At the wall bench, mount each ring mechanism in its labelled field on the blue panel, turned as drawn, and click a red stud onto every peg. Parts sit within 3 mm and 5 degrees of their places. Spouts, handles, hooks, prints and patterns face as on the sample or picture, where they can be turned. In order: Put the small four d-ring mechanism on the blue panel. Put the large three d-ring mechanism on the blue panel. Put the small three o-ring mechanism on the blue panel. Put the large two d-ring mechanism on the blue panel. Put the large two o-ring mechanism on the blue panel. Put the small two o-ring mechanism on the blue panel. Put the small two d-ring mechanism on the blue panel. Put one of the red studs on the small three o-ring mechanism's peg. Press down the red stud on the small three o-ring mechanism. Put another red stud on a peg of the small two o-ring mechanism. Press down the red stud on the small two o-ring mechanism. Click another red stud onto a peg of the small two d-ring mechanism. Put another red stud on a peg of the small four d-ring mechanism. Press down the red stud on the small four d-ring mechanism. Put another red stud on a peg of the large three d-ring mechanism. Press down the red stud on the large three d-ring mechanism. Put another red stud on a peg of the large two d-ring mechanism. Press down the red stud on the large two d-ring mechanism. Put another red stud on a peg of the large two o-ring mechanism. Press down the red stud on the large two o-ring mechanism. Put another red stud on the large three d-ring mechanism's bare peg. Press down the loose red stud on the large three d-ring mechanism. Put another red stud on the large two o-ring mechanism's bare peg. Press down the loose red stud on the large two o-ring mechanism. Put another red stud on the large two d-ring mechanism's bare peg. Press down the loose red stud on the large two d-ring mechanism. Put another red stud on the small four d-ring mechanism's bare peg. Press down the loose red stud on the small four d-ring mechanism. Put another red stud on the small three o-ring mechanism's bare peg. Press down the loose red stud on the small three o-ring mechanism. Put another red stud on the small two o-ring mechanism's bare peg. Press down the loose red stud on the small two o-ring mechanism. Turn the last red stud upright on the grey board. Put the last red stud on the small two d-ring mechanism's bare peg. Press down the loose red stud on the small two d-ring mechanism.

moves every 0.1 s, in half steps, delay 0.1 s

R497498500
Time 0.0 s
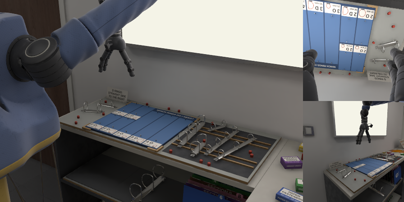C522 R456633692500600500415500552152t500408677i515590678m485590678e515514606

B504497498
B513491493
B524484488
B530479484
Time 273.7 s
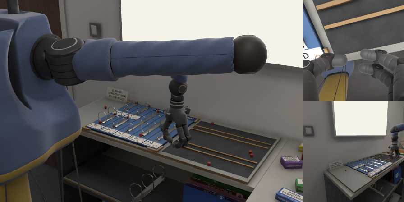C522 R525692601494600496562500421023t500477659i515522661m485522660e566570511

R580506436500498497500e471522402
R576506438e471518412
R573506441e471520425
R563506448498498499500
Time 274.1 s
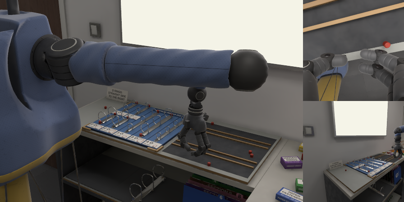C522 R542694587495600496563501422023t500477659i515522661m485522660e560575489

R551506456
R535506469
R524506480
R509500492
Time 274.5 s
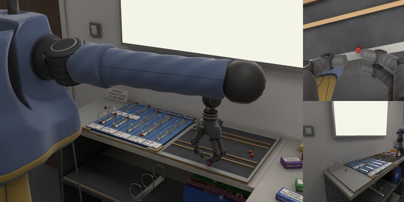C522 R554696577494600496563500422023t500477659i515522661m485522660e556579478

hold
hold
R498498499
R498500499t500503500i500495499m500496500
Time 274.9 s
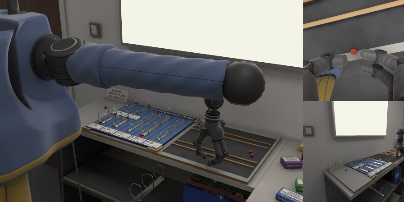C522 R556697576495600496563500423023t500477659i515522661m485522660e555579478

R497506497i500494499m500495500
R496512499t500504500m500495500
R497516500t500504500i500495500m500495500
R497516500t500504500i500495500m500495500
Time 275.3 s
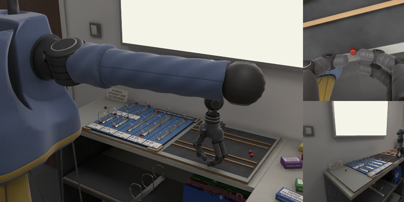C522 R556699576495600496563500422015t500480659i515517660m485517660e555579478

R498512499t500504500i500495500m500495500
R498506499t500504500i500495500m500495500
R497500500t500504500i500495500m500495500
Rt500499500i500500499m500495500
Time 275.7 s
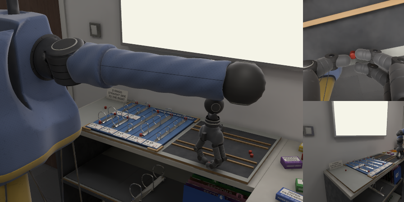C522 R556702576495600495563500422005t500484659i515512660m485512660e556580479

Rt500503498i500497498m500499499
Rt500506495i500494496m500498497
Rt500509495i500492496m500496497
hold
